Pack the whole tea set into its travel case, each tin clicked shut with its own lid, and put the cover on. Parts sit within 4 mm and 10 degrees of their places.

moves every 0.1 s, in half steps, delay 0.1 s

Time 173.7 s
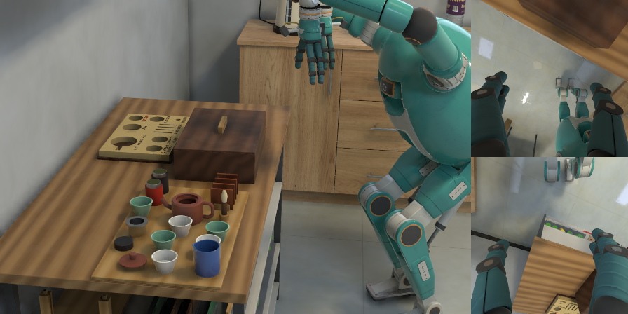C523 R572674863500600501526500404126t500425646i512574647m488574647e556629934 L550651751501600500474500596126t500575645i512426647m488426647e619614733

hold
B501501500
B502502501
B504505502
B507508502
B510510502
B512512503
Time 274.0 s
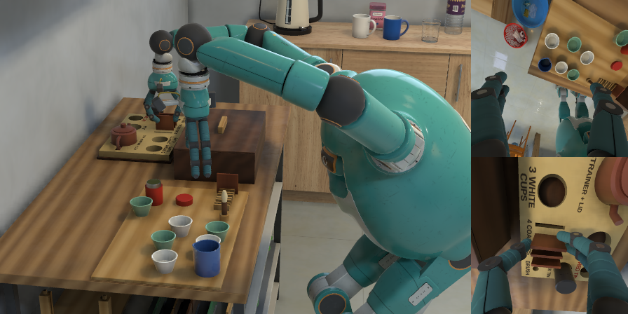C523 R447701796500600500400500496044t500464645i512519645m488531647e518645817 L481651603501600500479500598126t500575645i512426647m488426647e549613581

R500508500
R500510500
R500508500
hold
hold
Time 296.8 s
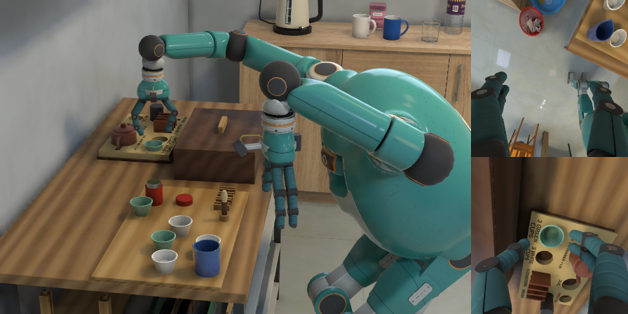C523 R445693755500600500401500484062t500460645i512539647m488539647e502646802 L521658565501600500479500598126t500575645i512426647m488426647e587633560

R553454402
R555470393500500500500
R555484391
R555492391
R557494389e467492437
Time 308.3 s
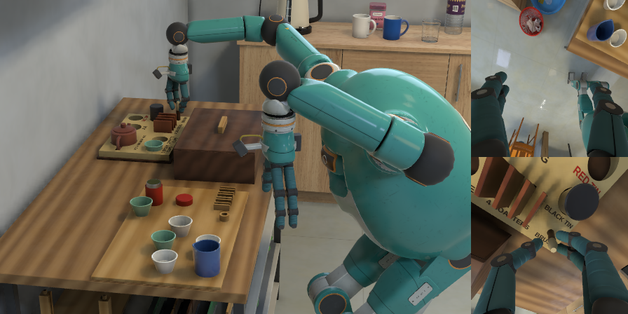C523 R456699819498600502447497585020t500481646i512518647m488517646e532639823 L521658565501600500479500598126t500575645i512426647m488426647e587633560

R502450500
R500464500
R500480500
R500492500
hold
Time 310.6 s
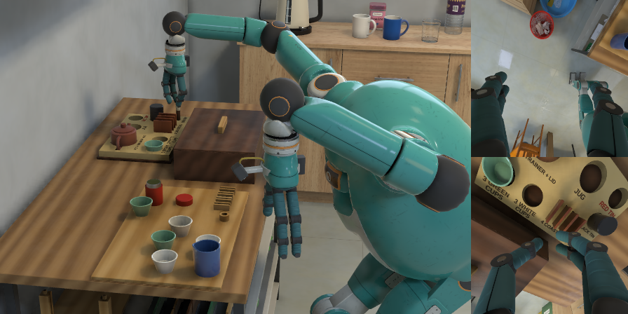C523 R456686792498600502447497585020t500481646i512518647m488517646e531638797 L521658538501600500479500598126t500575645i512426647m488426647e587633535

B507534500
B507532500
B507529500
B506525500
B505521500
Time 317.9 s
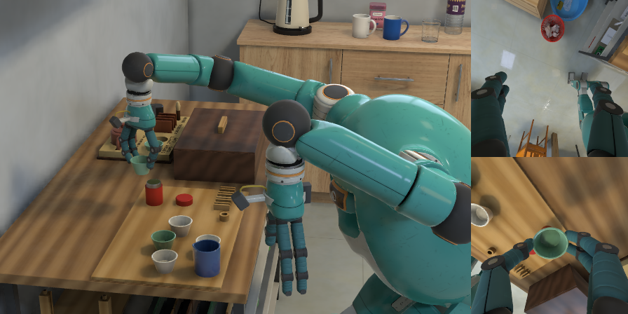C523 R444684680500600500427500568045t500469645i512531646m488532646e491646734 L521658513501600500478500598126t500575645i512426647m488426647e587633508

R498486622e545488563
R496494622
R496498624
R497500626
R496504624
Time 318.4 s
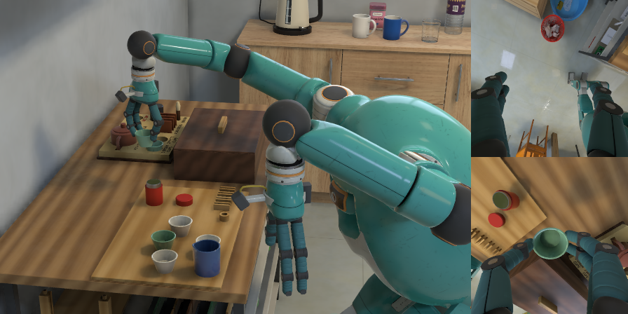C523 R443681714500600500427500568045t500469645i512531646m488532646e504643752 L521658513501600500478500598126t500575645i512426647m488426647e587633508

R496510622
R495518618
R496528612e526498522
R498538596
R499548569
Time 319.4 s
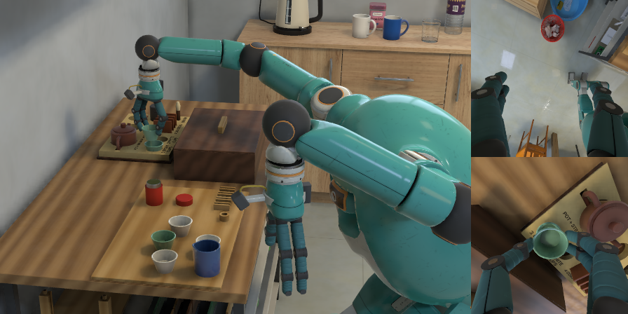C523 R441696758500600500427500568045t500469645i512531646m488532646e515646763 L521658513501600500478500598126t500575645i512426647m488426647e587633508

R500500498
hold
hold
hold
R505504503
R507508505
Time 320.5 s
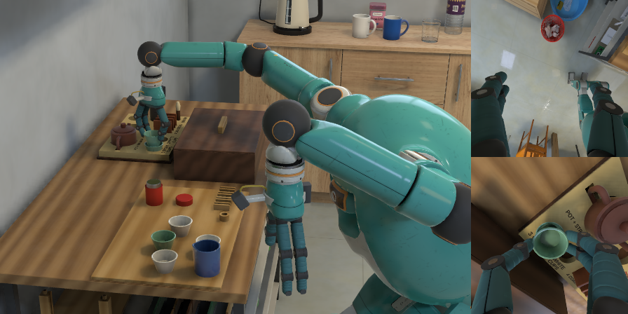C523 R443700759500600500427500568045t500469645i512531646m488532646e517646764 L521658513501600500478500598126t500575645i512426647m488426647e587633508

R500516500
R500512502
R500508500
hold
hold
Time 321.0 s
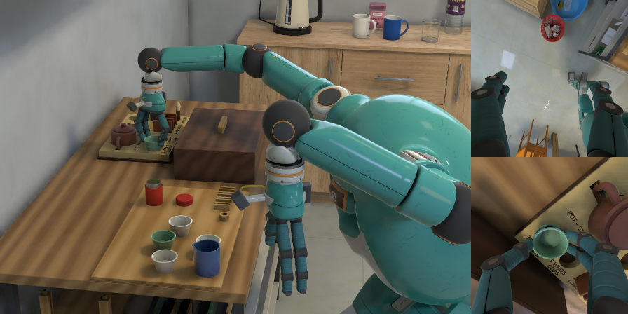C523 R443704759500600500427500568045t500469645i512531646m488532646e517647765 L521658513501600500478500598126t500575645i512426647m488426647e587633508

hold
Rt500505499i500496499m500496499
Rt500501500i500499500m500499500
R500498500t500499500i500502500m500501500
Rt500497500i500503500m500503500
R500496500t500496500i500504500m500504500
R500492500t500491500i500508500m500508500
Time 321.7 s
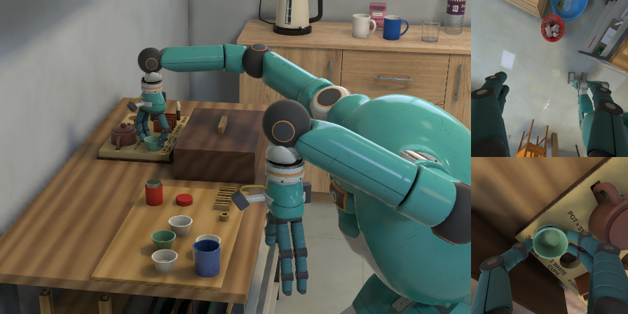C523 R443704759500600500427500568050t500466646i512533646m488534646e517647765 L521658513501600500478500598126t500575645i512426647m488426647e587633508

R500478500t500490500i500508500m500508500
R499464496t500493500
R503448479500498500500i500504500
R507440454500496500500i500502500
R512448417500494500500
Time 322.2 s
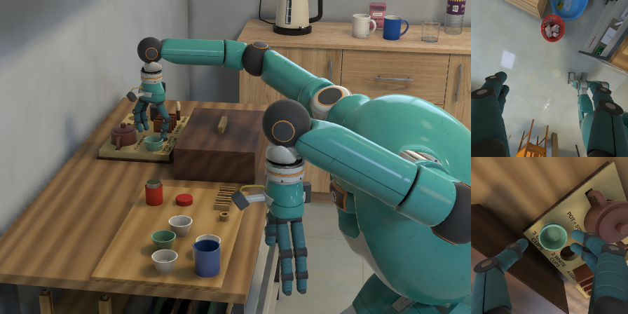C523 R443695755500600500426500567068t500457646i512542646m488542646e517645764 L521658513501600500478500598126t500575645i512426647m488426647e587633508

R515464386500494500500e490488489
R517478371500494498500e481492483
R517488369500494498500
R517496369500494500500
R517498371498492500500
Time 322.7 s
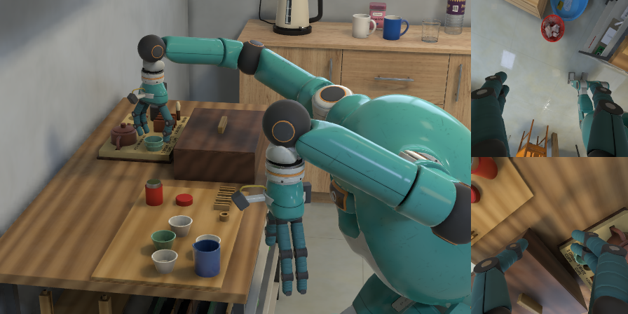C523 R448687724500600501422499563069t500457646i512542646m488542646e512643760 L521658513501600500478500598126t500575645i512426647m488426647e587633508

R517500371498492498500
R517500369498494498500e448502446
R517500371500494500500
R519500369500494500500
R519502369498494500500
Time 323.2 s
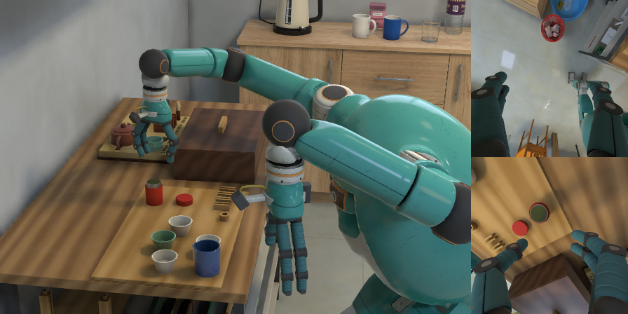C523 R453687688500600501418499558069t500457646i512542646m488542646e499645747 L521658513501600500478500598126t500575645i512426647m488426647e587633508

R519500369498492500500
R519500369500492498500
R519502369500494498500e459500399
R517508371498494500500e469496400
R517512373498494500500
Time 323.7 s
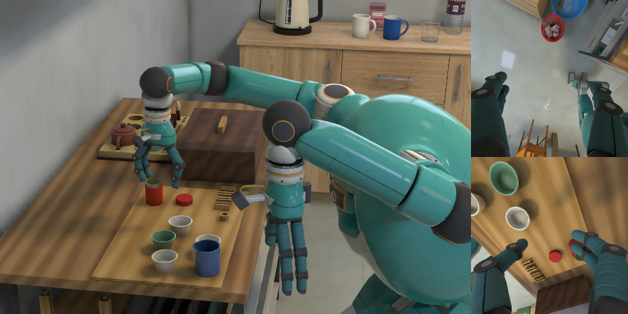C523 R459688648500600501414500552069t500457646i512542646m488542646e485646716 L521658513501600500478500598126t500575645i512426647m488426647e587633508

R517520382500494500500
R515528394500494502500
R511540423498494502500
R508544450498496500500
R502540475
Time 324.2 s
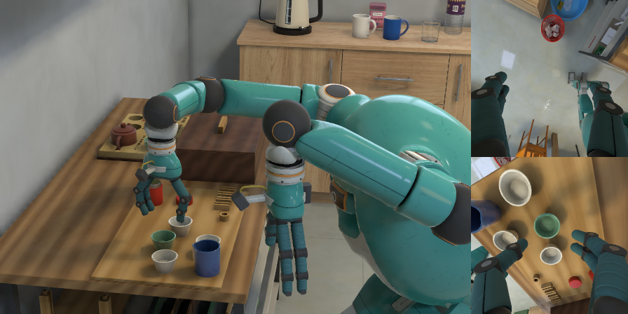C523 R463696624500600501412500547069t500457646i512542646m488542646e483651694 L521658513501600500478500598126t500575645i512426647m488426647e587633508

R501528492498498500500
R500514500
hold
hold
hold
R498518500t500505500i500495500m500495500
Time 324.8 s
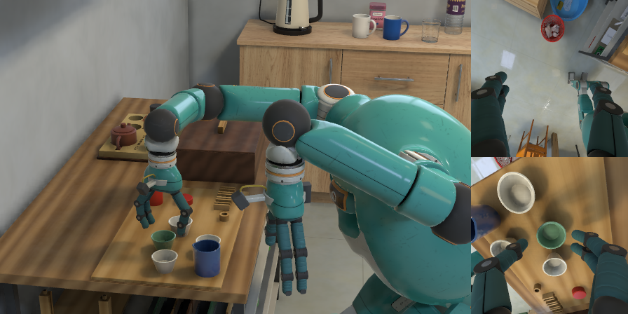C523 R463700623500600500412500547069t500457646i512542646m488542646e482653694 L521658513501600500478500598126t500575645i512426647m488426647e587633508

R496534501e498510498
R498534500t500505500i500495500m500495500
R498522500t500505500i500495500m500495500
R500512500500500500500t500505500i500495500m500495500
Rt500505500i500495500m500495500
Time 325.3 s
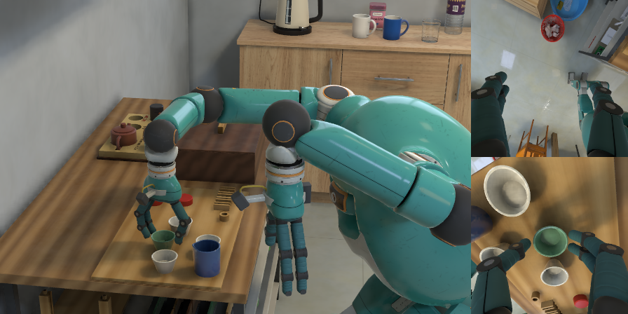C523 R462707623500600500411500547056t500463646i512536646m488536646e482656694 L521658513501600500478500598126t500575645i512426647m488426647e586633508

Rt500505500i500495500m500495500
Rt500505500i500495500m500495500
Rt500500499i500499500m500501500
Rt500504499i500498500m500498500
Rt500508498i500495499m500495499
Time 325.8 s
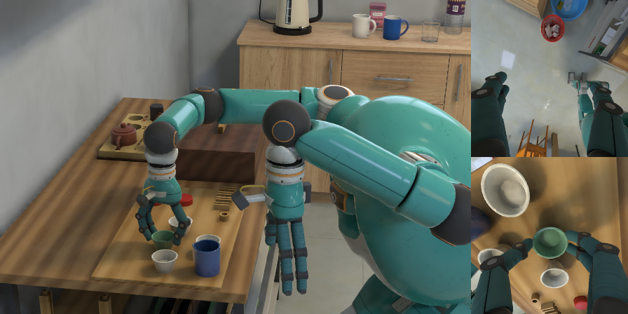C523 R462707623500600500411500547049t500466646i512532647m488533647e482656694 L521658513501600500478500598126t500575645i512426647m488426647e586633508

R500498500t500511498i500493499m500492499
R500484502
R499464506t500510498i500491498m500491498
R497444521
R493434544
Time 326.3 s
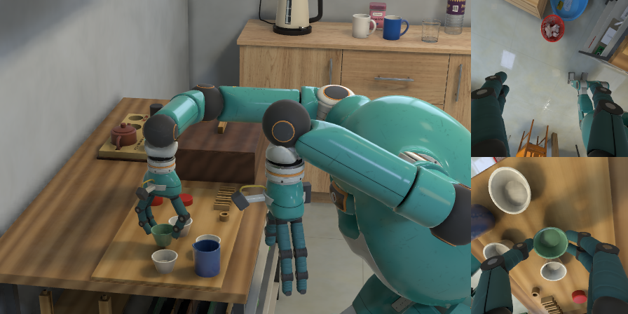C523 R462702624500600500411500546046t500468645i512532646m488532646e482654695 L521658513501600500478500598126t500575645i512426647m488426647e586633508

R489436577i500492499
R485444604
R484462620e515476601
R484476624
R483486627
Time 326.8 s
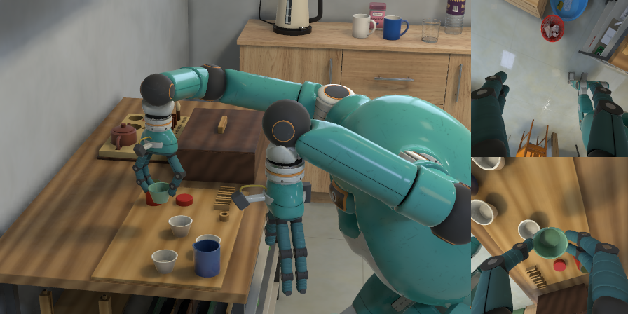C523 R458687653500600500412500547046t500468645i512531646m488531646e486646720 L521658513500600500478500598126t500575645i512426647m488426647e587633508

R483496629
R483496629
R483498627
R483500627e549490575
R483500627
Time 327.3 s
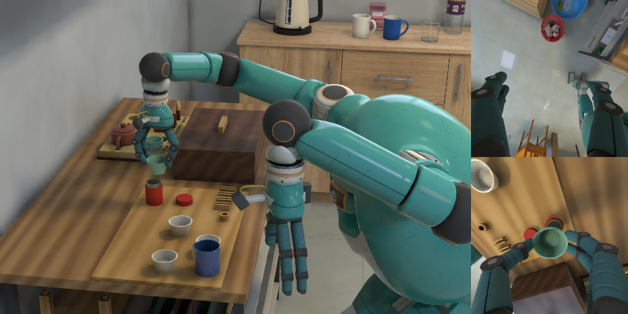C523 R453686688500600500411500546046t500468645i512531647m488531646e498646745 L521658513501600500478500598126t500575645i512426647m488426647e587633508

R483500629
R483500627502500500500
R483498627
R483500629
R483502629
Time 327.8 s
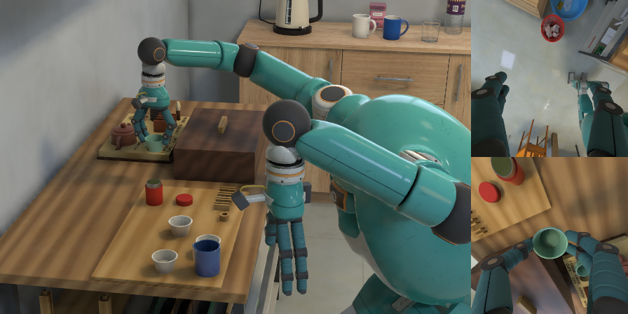C523 R448686720500600500411500546046t500468645i512531647m488531646e509644757 L521658513501600500478500598126t500575645i512426647m488426647e587633508

R484502624
R485506618
R485510606e512496508
R488516587e507496505
R492520564
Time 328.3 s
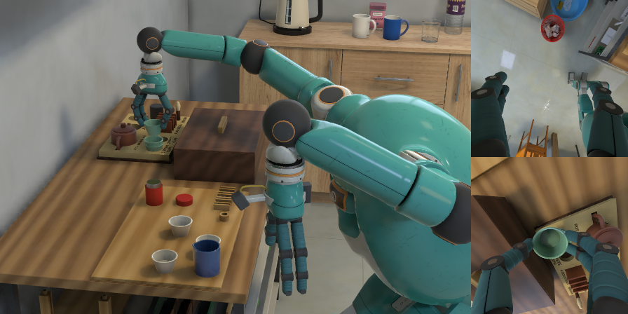C523 R444688752500600500412500547046t500468645i512531647m488531646e516644763 L521658513501600500478500598126t500575645i512426647m488426647e587633508

R496524537
R498522514
R500514502
hold
hold
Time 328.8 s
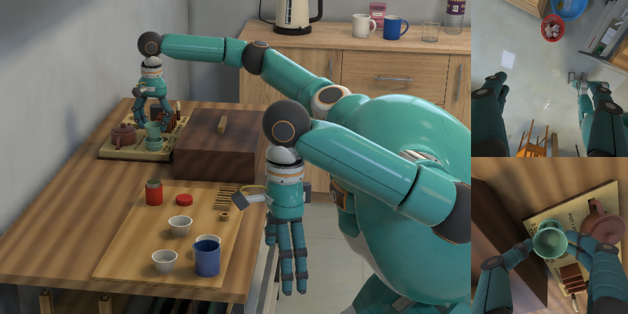C523 R443693759500600500411500546046t500468645i512531647m488531646e517645764 L521658513501600500478500598126t500575645i512426647m488426647e587633508

hold
R496506501
R496514501
R498522498
R498524498
R498524500
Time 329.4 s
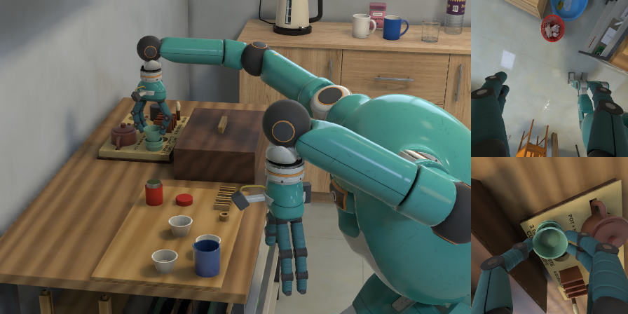C523 R442696759500600500412500547046t500468645i512531647m488531646e516645764 L521658513501600500478500598126t500575645i512426647m488426647e587633508

R500522500
R500516500
R500510500
hold
hold
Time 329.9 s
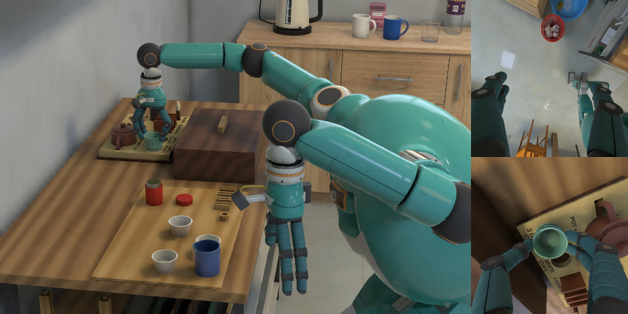C523 R442701759500600500411500547046t500468645i512531646m488531646e516647764 L521658513501600500478500598126t500575645i512426647m488426647e587633508

hold
Rt500505499i500496499m500496499
R500498500t500501500i500499500m500499500
Rt500498500i500502500m500501500
R500498500t500497500i500503500m500503500
R500496500t500497500i500504500m500504500
R500490500t500492500i500508500m500508500
R500478500t500491500i500508500m500508500
R501466496t500493500
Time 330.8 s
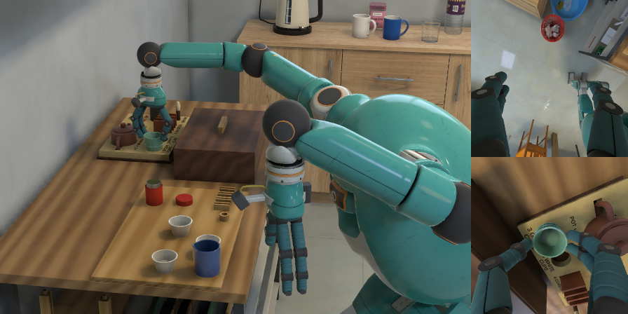C523 R442700759500600500411500547056t500463645i512536647m488536646e516646764 L521658513501600500478500598126t500575645i512426647m488426647e587633508

R506456475
R513450447500498500500i500502500
R520460414500496500500
R524474389
R526486378500496498500e486496488
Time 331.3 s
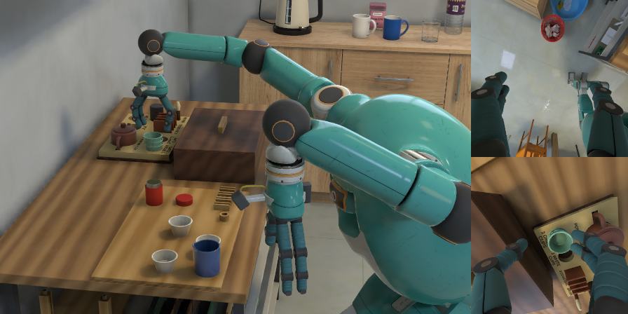C523 R445689747500600500411500545069t500456645i512542647m488542646e517644764 L521658513501600500478500598126t500575645i512426647m488426647e587633508

R528494376e479498483
R528498374498496500500e472500478
R528498376498496500500e465502471
R530500373
R528500374500496500500
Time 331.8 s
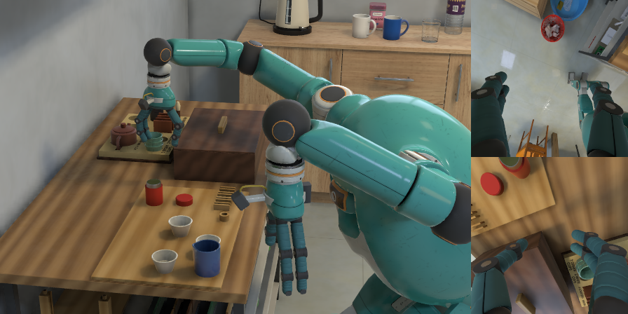C523 R454687710500600501409500542069t500456645i512542647m488542646e508644756 L521658513501600500478500598126t500575645i512426647m488426647e587633508

R528500376
R528500376498496498500
R528502378498496498500e448502430
R528502376498496500500e451498423
R528506376498496500500
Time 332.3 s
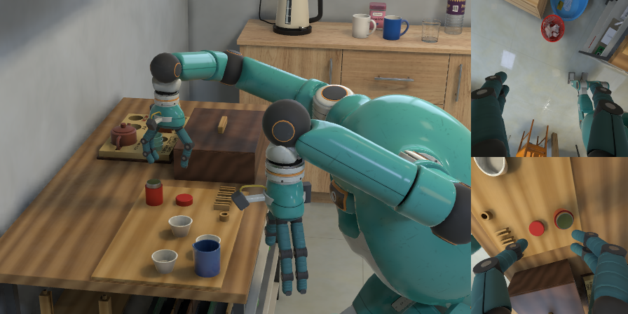C523 R462687676500600501408500539069t500456645i512542647m488542646e493645738 L521658513501600500478500598126t500575645i512426647m488426647e587633508

R528514378
R526522386500496500500
R522530399
R518540426
R511544454498498500500
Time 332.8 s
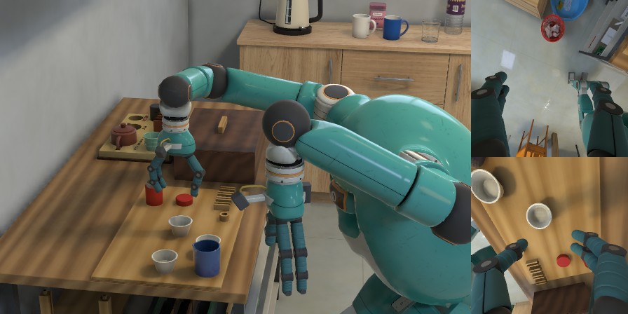C523 R469693645500600501407500536069t500456645i512542647m488542646e484649715 L521658513501600500478500598126t500575645i512426647m488426647e587633508

R506538477
R503526491e500504500
R500514498e500500502
hold
hold
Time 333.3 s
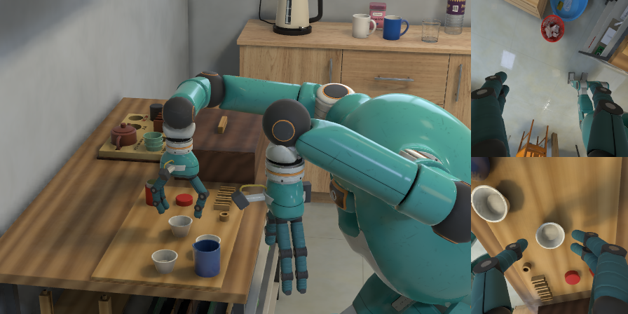C523 R471700640500600500406500535069t500456645i512542647m488542646e484652713 L521658513501600500478500598126t500575645i512426647m488426647e587633508

hold
R502518502t500504500i500496500m500496500
R503534504t500505500i500495500m500495500
R500534502t500505500i500495500m500495500
R500524502t500505500i500495500m500495500
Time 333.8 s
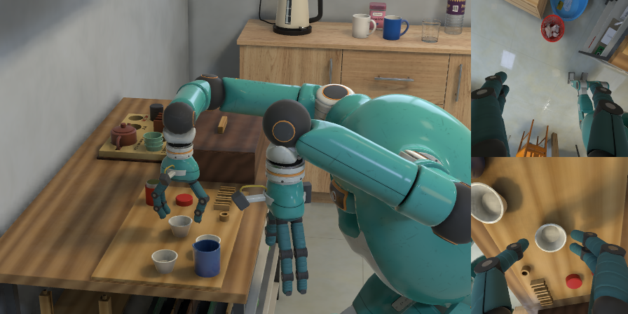C523 R471705641500600500406500535062t500460645i512539647m488539646e484655714 L521658513501600500478500598126t500575645i512426647m488426647e587633508

R500514500t500505500i500495500m500495500
R500504500t500505500i500495500m500495500
Rt500505500i500495500m500495500
R500500500t500505500i500495500m500495500
Rt500501500i500495500m500499500
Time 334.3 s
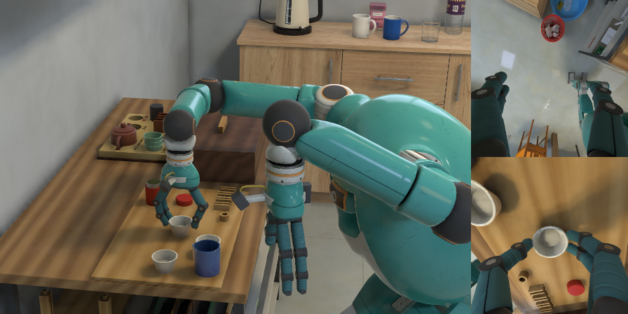C523 R471707641500600500406500535049t500466646i512533647m488532646e484656714 L521658513501600500478500598126t500575645i512426647m488426647e587633508

Rt500503500i500498500m500499500
Rt500507498i500496499m500496499
R500496500t500511498i500493499m500493499
R500482500
R499464504t500510498i500491498m500492499
R496442515m500491499
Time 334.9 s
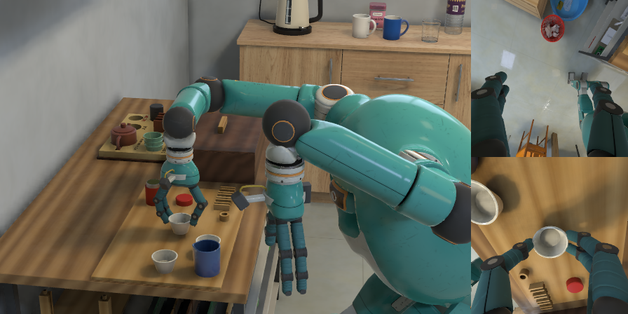C523 R471704641500600500406500535046t500468645i512532647m488532646e484655714 L521658513501600500478500598126t500575645i512426647m488426647e587633508

R495424531
R490418562
R485424592e526460571 Le498500500
R480440611e537466585
R477456619
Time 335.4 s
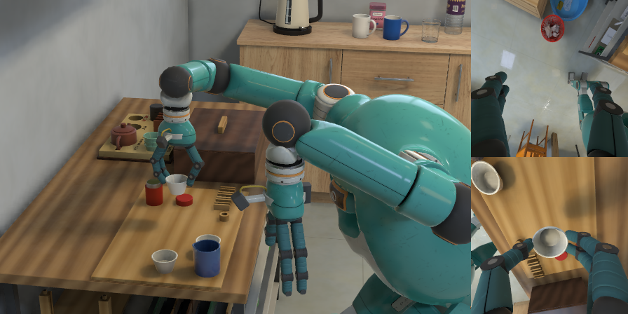C523 R467684661499600500406500535046t500468645i512531647m488531647e489644729 L521658513501600500478500598126t500575645i512426647m488426647e587633508

R476472626
R475482630
R477492628
R477496630
R477498630e557490559
